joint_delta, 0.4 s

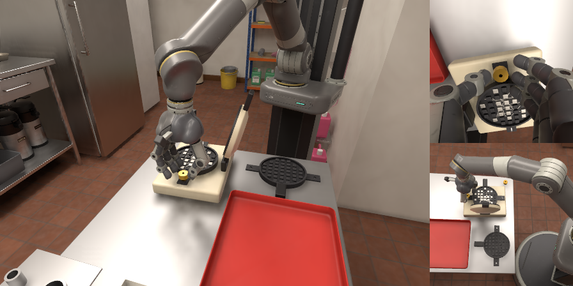R joints -3 43 -6 77 -17 69 57, 715 -27 94, 1 -4 -100, 20 -98 5, 33, tips 0 -29 176, 30 27 178, 0 27 178, -30 27 178. Torso joints 673. Base. Camera 1097 369 497, -69 -51 -51, -60 80 0

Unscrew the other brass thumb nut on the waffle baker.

R428532378472585546933498t500502500i500498500m500497500r500498500 B500500500
